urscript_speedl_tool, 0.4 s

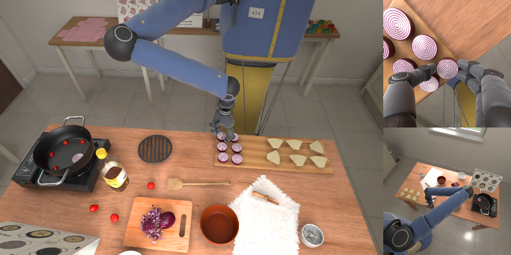R 136 934 721, 0 100 -1, -62 0 78, 46, tips 0 -35 176, 15 33 177, -15 34 178. Base. Camera 970, -2 77 64, 100 3 0

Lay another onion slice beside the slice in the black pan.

speedl(in_tool([0.001, -0.001, -0.056, 0.00, 0.01, 0.01]), a=5)
rq_move(202)
set_thumb([0.000, 0.000, 0.000])
set_index([0.000, 0.000, 0.000])
set_middle([0.000, 0.000, 0.000])
set_base([0.000, 0.000, 0.000])
